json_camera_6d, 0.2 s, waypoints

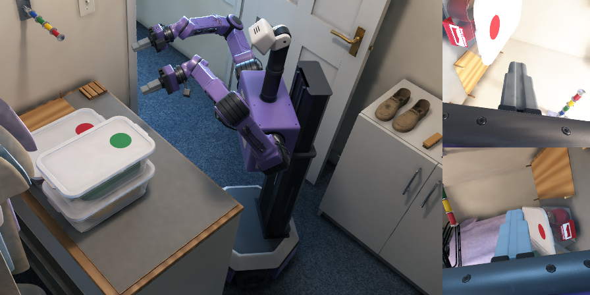R -339 -395 1901, -90 41 -16, 13 60 79, 0. L -278 -207 1746, -90 42 -14, -15 -59 -79, 0. Base. Camera 2204, 11 -69 -72
{"right": {"position": [-0.339, -0.395, 1.901], "rotation": [-0.419, -0.689, 0.591, 0.132, 0.598, 0.791], "gripper": 0.000}, "left": {"position": [-0.278, -0.207, 1.746], "rotation": [0.418, 0.688, -0.593, -0.151, -0.591, -0.792], "gripper": 0.000}, "base": [0.000, 0.000, 0.000]}

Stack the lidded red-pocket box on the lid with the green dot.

{"right": {"position": [-0.371, -0.357, 1.881], "rotation": [-0.598, -0.622, 0.505, 0.084, 0.579, 0.811], "gripper": 0.000}, "left": {"position": [-0.289, -0.164, 1.731], "rotation": [0.590, 0.626, -0.510, -0.123, -0.555, -0.823], "gripper": 0.000}, "base": [0.000, 0.000, 0.000]}
